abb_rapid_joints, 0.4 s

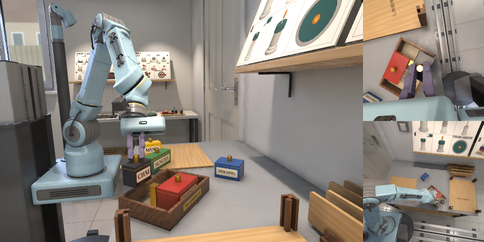R joints 22 20 -41 118 -21 21 -139, 293 -442 133, -1 -56 -83, -100 1 0, 13. Torso joints 360. Base. Camera 333 -955 291, 14 98 -16, 99 -15 -2
MoveAbsJ [22.0,20.1,-40.6,118.0,-21.2,20.9,-138.5], vmax, fine, tool0;
g_MoveTo 13.0;
Set_torso [359.8];
Set_base [0.0,0.0,0.0];

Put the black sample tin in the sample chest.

MoveAbsJ [21.5,20.8,-40.9,118.0,-21.0,20.6,-137.5], vmax, fine, tool0;
g_MoveTo 6.1;
